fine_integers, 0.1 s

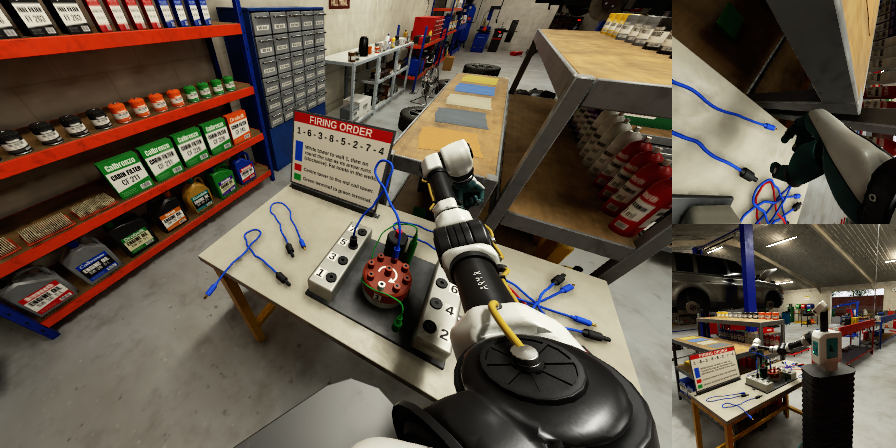R 367 -712 143, -51 11 -85, 26 -93 -27, 21, tips 15 22 124, 15 72 125, 7 43 74, -10 40 66, -22 39 60. Base. Head -30 42. Camera 77 -48 651, 62 -37 -69, -50 -87 1
36683,-71167,14278,-28044,-4785,7523,2082,1492,2185,12437,1502,7195,12509,651,4338,7410,-973,4031,6601,-2154,3920,5954,0,0,0,-5227,7354

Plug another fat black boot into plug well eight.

34542,-71504,13079,-27143,-5388,7079,2105,1512,2212,12439,1453,7143,12505,644,4414,7424,-977,4013,6662,-2129,3921,6028,-6,-3,-4,-5225,7354
